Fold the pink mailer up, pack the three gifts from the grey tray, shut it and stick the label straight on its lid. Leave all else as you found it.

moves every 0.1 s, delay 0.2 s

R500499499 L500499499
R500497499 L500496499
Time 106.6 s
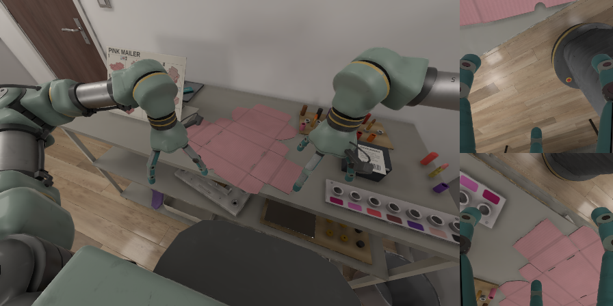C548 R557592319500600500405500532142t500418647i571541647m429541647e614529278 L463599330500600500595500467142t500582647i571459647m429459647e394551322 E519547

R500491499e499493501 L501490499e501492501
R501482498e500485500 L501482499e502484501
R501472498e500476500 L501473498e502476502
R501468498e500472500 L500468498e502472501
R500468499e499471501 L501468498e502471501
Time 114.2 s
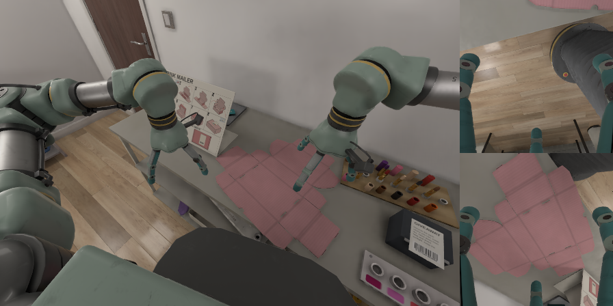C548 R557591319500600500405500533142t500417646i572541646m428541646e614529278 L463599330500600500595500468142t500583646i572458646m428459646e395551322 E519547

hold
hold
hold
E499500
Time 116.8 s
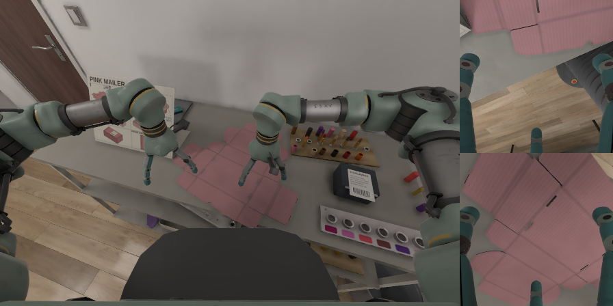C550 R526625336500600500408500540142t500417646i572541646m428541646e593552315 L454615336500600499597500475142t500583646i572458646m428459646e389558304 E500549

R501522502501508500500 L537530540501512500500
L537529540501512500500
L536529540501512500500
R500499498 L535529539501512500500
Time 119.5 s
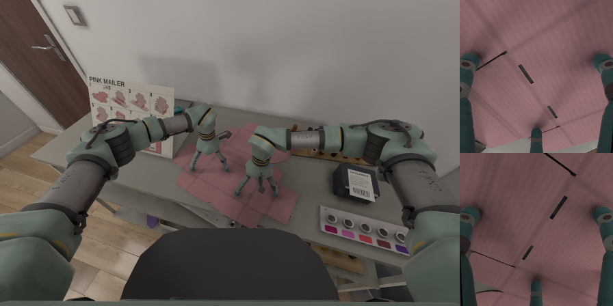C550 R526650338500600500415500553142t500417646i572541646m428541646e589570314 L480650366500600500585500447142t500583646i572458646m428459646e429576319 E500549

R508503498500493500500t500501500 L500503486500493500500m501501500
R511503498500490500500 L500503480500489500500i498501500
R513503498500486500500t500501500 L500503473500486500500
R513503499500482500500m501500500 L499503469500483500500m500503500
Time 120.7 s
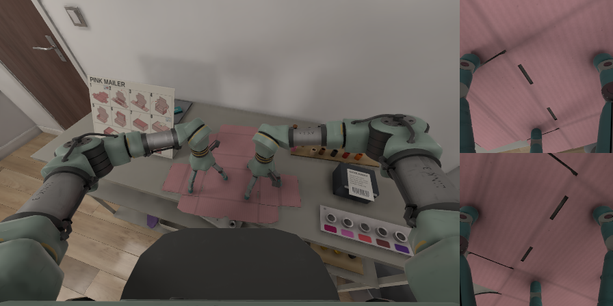C550 R529651342500600500401500511142t500415645i573541646m428540646e590567316 L475651348500600500600500490142t500584646i572459646m428459646e415581314 E500549

R495496502t500504502m501502500 L495496494
R497488501t500508501i496498501m505499500 L497488496t500493501i495503501m503503501
R498476500t500514501i489494501m511494500 L499476498t500486501i489507501m510505501e498490503
R499467499t500512500 L499468499t500488500i490506500m512505500
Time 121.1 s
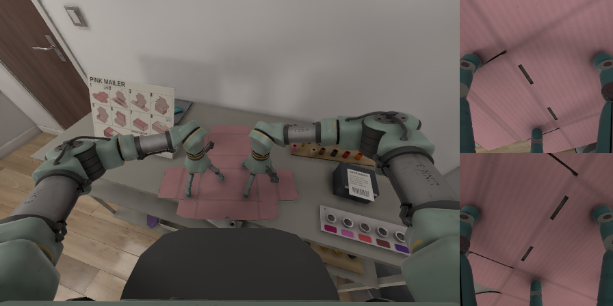C550 R526650345500600500400500501142t500417646i572541646m428541647e586566317 L472650345500600500600500499142t500584646i571459646m427460646e411582312 E500549

R500472498t500509499i491495499m509494499 L500472498t500491499i491505499m511504500
Rt500506499i491496499m509495499 Lt500494499i491505499m510505499
Rt500505500i491495500m510494500 Lt500495500i490506500m510506500
Rt500505500i490494500m511494500 Lt500494500i490506500m510506500
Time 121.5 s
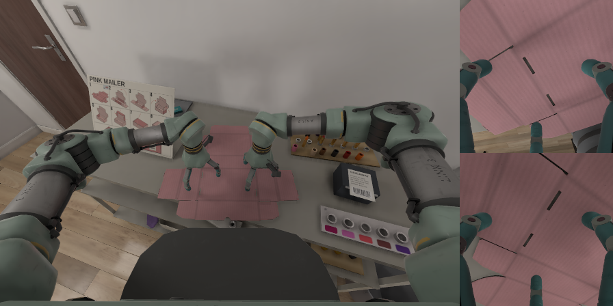C550 R526641344500600500400500501120t500432647i560534647m441534647e587560317 L472641345500600500600500499121t500569647i558466647m441466647e409578312 E500549

Rt500506500i490494500m511494500 Lt500494500i489506500m511506500
Rt500507500i490494500m511494500 Lt500492500i490506500m511506500
Rt500508500i490494500m511494500 Lt500492500i490506500m511506500
Rt500508500i490494500m510494500 Lt500491500i490506500m511506500
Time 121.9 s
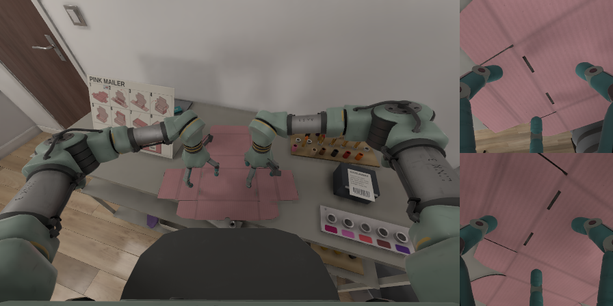C550 R526641344500600500400500501097t500439646i548528647m454527646e587560317 L472641345500600500600500499097t500561647i546473647m453473647e409577312 E500549

Rt500509500i490494500m509495500 Lt500491500i491505500m509505500
Rt500509500i496498500m504497500 Lt500491500i496502500m504503500
Rt500510500i495498500m503498500 Lt500490500i496502500m504503500
R496495499501495502500t500508500i499500500m501500500 L498497502496492500500t500488500i496503500m504503500
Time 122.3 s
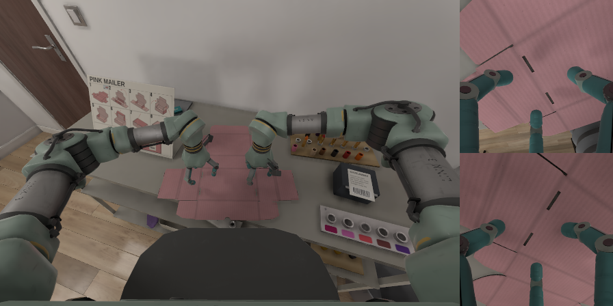C550 R526641344500600500400500501073t500449646i537521647m465520647e587560317 L472641345500600500600500499072t500550647i535480647m465479647e409577313 E500549

R489490498504488506500t500513498i480489494m519489494 L495493506491481500500t500488500i496503500m504502500
R482486498506481509500t500503500i498499500m501500500 L493490509486471500500t500488500i496503500m505502500
R479485498507478511500t500508499i491495498m508495498 L491489511484466501500t500495500i495502500m504502500
R478486499507477511500t500499501i508504502m491505502 L491489511484465501500t500496500i496502500m504502500
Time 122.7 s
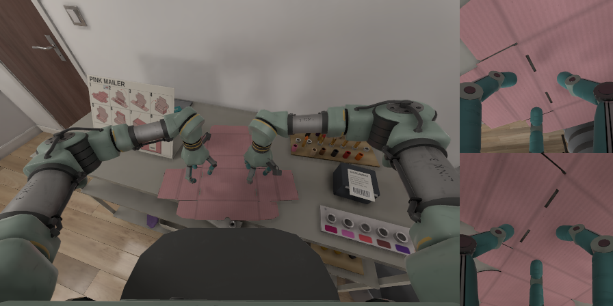C550 R524639344496600502400496493050t500462646i527516645m474515645e588559317 L471640346501600494599500511056t500537647i531482647m469482647e410577313 E500549

R478489499506477511500 L490489511484464500500t500492498i489506497m511506497
R477492499506477511500 L491489510484465500500t500499500i499501500m501501500
R477496498506478512500 L490490510484465500500t500501500m500500501
R478498498507478512500 L490492510484465500500t500503501m497498501
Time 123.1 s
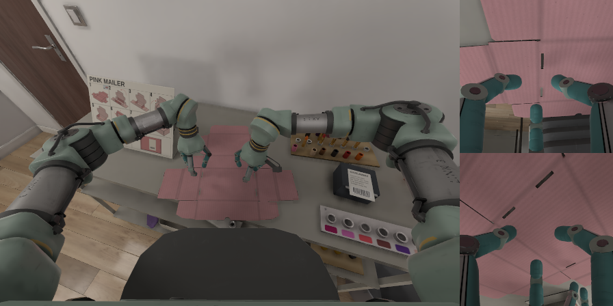C550 R516635344482598507407485466057t500463646i531518646m469518646e590559316 L468636349506597476586507550040t500528646i524486646m476486645e413576315 E500549

R478500499507478512500 L490493511484465500500
R479501499507477511500 L490494510484465500500e510506502
R478501499507477511500 L490495510484465500500
R478501499507477512500 L489497509484465500500
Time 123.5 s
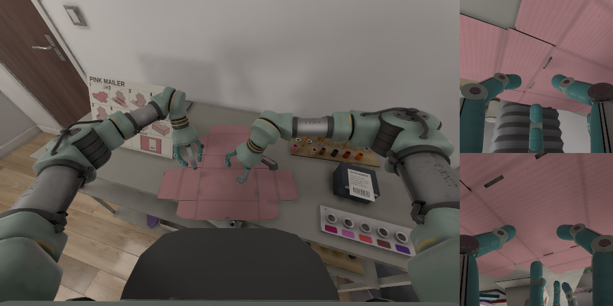C550 R508635344467594507422477441060t500462646i533519646m467519646e591563315 L465634353520591463559520579045t500531647i527485647m474485646e415576315 E500549

R478501499506478512500 L489498509484465500500
R480501499506480511500 L490498509484465500500
R484500500505483508500 L490498508484465500500
R489500499504489506500 L490499508483465501500
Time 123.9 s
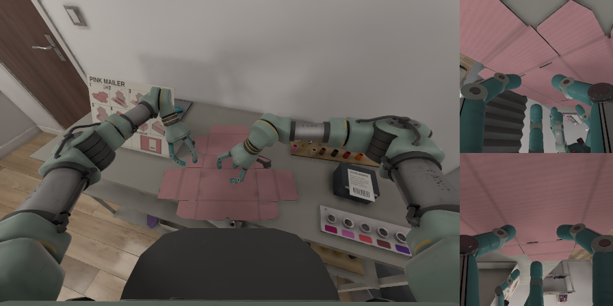C550 R500636344453588503445473421060t500462646i533519646m467519646e591568314 L462633357536583458522536590045t500531647i527485647m474485646e416578315 E500549

L490499507484465501500
L490499508484464500500
R501499499500500500500 L491499507484464500500
L490498507484464500500
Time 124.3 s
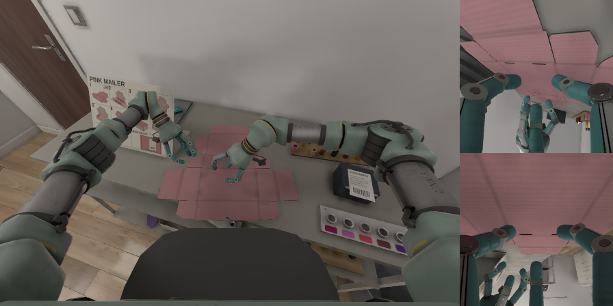C550 R496636344447585501457474414060t500462647i533519646m467519646e590571314 L459633360553575461485554583045t500531647i527485647m474485646e416580314 E500549

L491498507484465500500
R500498498 L491498507484465500500
L492498507484465500500e489521485
L491498507483464500500
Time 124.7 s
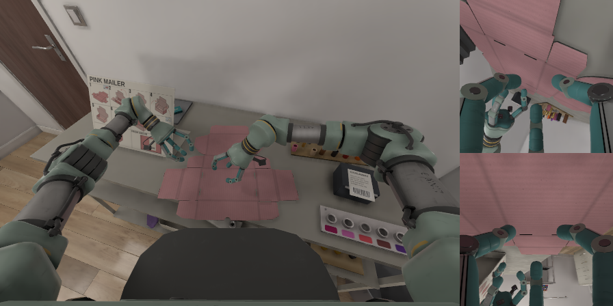C550 R496636345447585501457474414060t500462647i533519646m467519646e590571314 L456633364566569471458566562045t500531647i527485647m474485646e410585310 E500549

L491498507483464500500
L492498506485468500500
L494498505488474500500
L497498503492483500500
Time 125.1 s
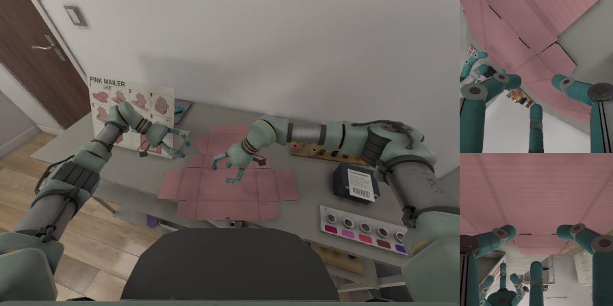C550 R496636344447585501457474414060t500462647i533519646m467519646e590571314 L453632368575565490438576520045t500531647i527485647m474485646e405593303 E500549

L499498501496491500500
hold
R501499499
hold
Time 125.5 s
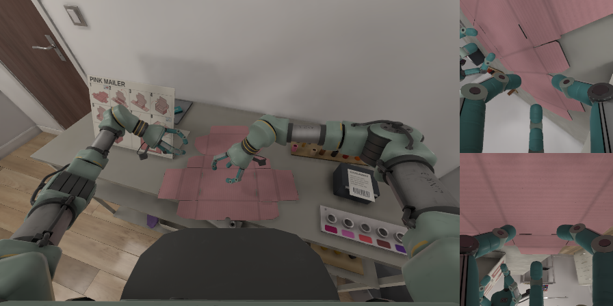C550 R496636344447585501457474414060t500462647i533519646m467519646e590571314 L452632369576564499436576501045t500531647i527485647m474485646e402597299 E500549

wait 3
L502499498
hold
hold
L501498498
R501499498
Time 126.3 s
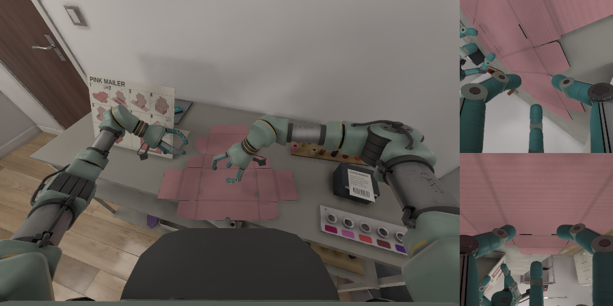C550 R496636344447585501457474414060t500462647i533519646m467519646e590571314 L452632369577564499436577501045t500531647i527485647m474485646e402597299 E500549

hold
R501502498 L501500499
R502515498 L502508499
R502528498500501500500 L504515499500501500500
R502531498e494518498 L503514499
R501525499
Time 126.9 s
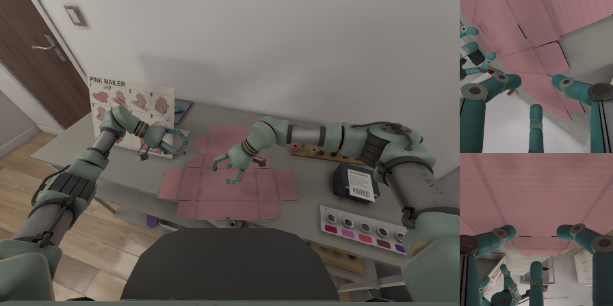C550 R496639344447585501457474414060t500462647i533519646m467519646e590572314 L452634369577564499436577501045t500531647i527485647m474485646e402598299 E500549

R501518499 L501501499
R501515499
R501509498
hold
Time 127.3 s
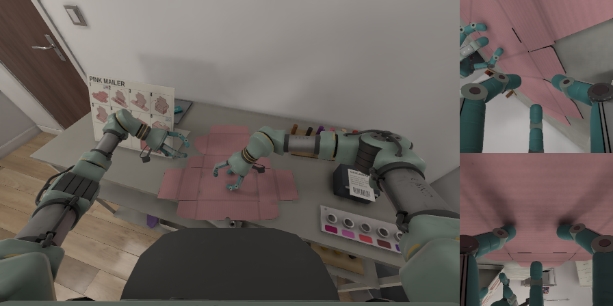C550 R496647344447585501456474414059t500463646i533519646m467519646e588577313 L453637369577564498436577501045t500531647i527485647m474485646e404598299 E500549

Rt500497501
hold
Ri502498501
Rt500496502i503497502
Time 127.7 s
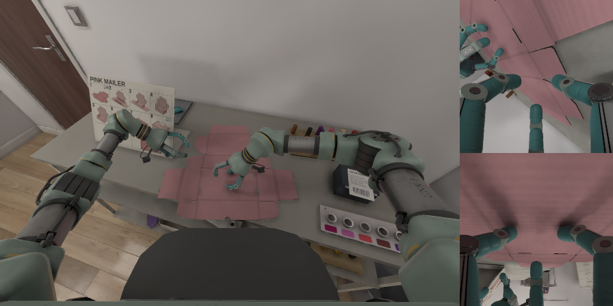C550 R496647345447585502456475414058t500464646i531520646m467519646e588578314 L453637370577564499436577501045t500531647i527485647m474485646e404598300 E500549

Rt500495502
L500498500
Rt500494502i504497502
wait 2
R500510498i505497501 L502516500
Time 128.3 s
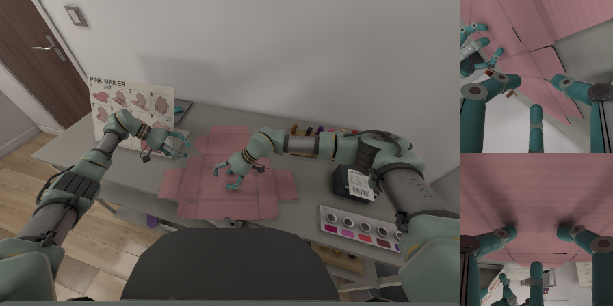C550 R496647345447585502456475414058t500464646i531520646m467519646e588578314 L453637370577564499436577501045t500531647i527485647m474485646e404598300 E500549

R500512498t500494502 L504530500
Rt500493502i506497501 L512531499
Ri506496501 L518517500
R500512497t500492501 L517504500
Rt500491501i507495501
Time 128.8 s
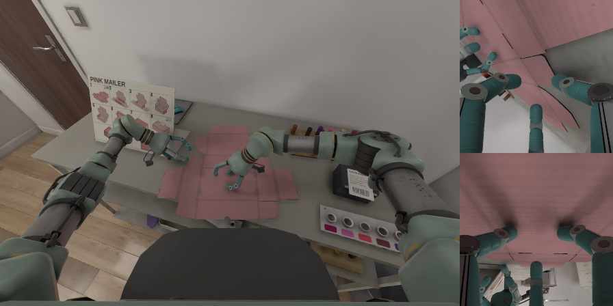C550 R496647346447585502456475414058t500464646i531520646m467519646e588578314 L454644370577564498436577501045t500531647i527485647m474485646e407600301 E500549

hold
Rt500491502
hold
Rt500491503i508495502
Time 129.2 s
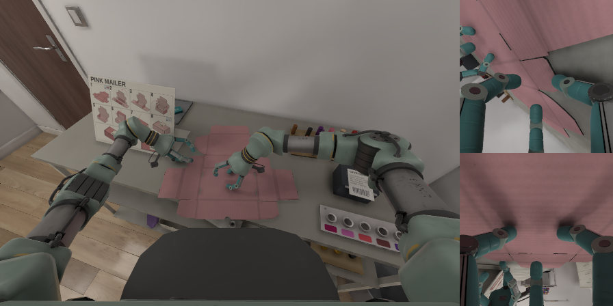C549 R496647346447585502456475414058t500464646i531520646m467519646e588578314 L457645371576565499435576501045t500531646i527485647m474485646e409601301 E500549

Rt500490503 L504499499
L505498499
Ri509495502 L505496499
L505493499
Rt500489503 L506487499t500498500
Ri510495502 L507479500
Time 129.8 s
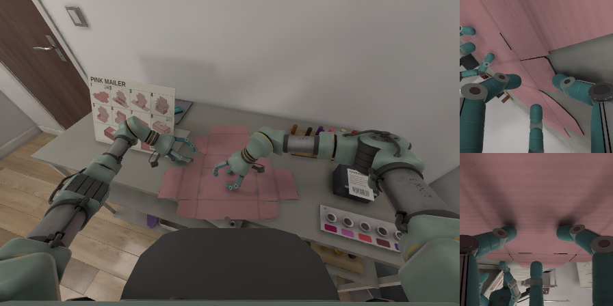C549 R496647346447585502456475414058t500463646i532519646m467519646e588578315 L457645371576565499435576501046t500532647i527485647m474485646e409601301 E500549

L512471500t500495499
Rt500488502 L519466499t500494499
L530466499t500493499e508499505
Ri511495502 L540471499500500499500t500493499
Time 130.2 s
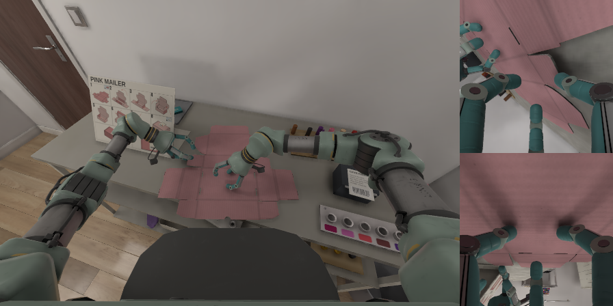C549 R497647346447585502456475414058t500463647i532519647m467519646e588578314 L458639371576565499435576501048t500535647i527485647m474485646e407600301 E500549

Rt500488502 L549483499500500501500
L552496499500500504500
Ri512496501 L548511499500500504500t500503501
L541525500t500505501
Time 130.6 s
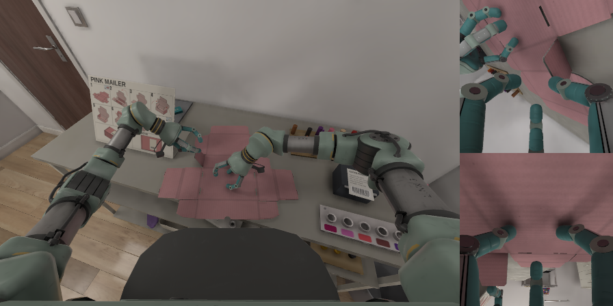C549 R496647346447585502456475414059t500463647i531519647m467519646e588578315 L469629371576566499435576501041t500525646i527485647m474485646e410600303 E500549

L532539502500500503500t500507502
Rt500489501 L525546503500500504500t500510503
Ri513496501 L517533503t500506501
L507514501500500502500t500505501
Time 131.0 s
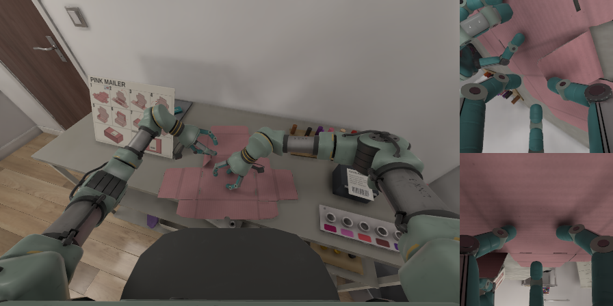C549 R496647346447585502456475414059t500463647i532519646m467519646e587578315 L484636371573569499431573501042t500527646i527485647m474485646e419603305 E500549

L493484498
L483462494t500506502e481491499
Ri514496502 L475448486t500504501
L471449475500500498500t500501500
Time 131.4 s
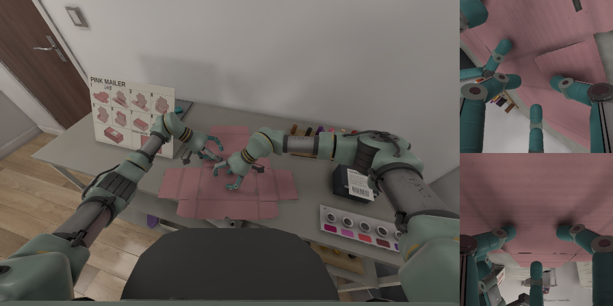C549 R496647346447585502456474414059t500463646i532519646m467519646e588578314 L488643371571571499429571502045t500530646i527485647m474485646e423605305 E500549

L467467462499500496500t500498499
L463485452499500494500t500497499
Rt500490503 L461501447499500494500
Ri515496503 L462508445500500494500
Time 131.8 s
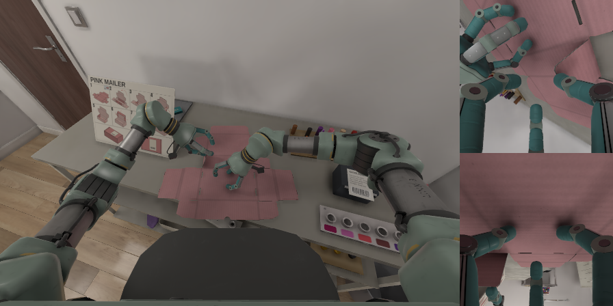C550 R496648345447585502456474414059t500463646i532519646m467519646e588578314 L478627364572570499430572502047t500533647i527485647m474485646e411603301 E500549

L466513444e465521445
L470516442
Ri516497502 L473519442499501499500
L474520442
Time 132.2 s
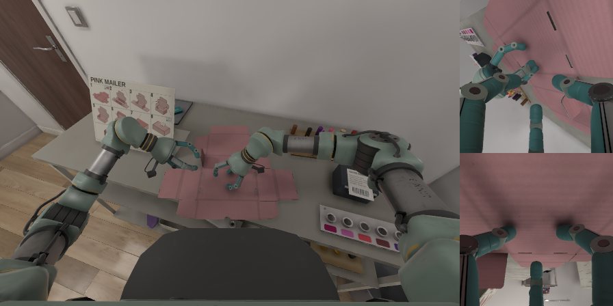C549 R496647346447585502456474414059t500463646i532519647m467519646e588578314 L465628346576565500435576501045t500531646i527485647m474485646e396610283 E500549

R501513498 L475523443
L478526447
Ri517497501 L486529462
Rt500491502 L496530480
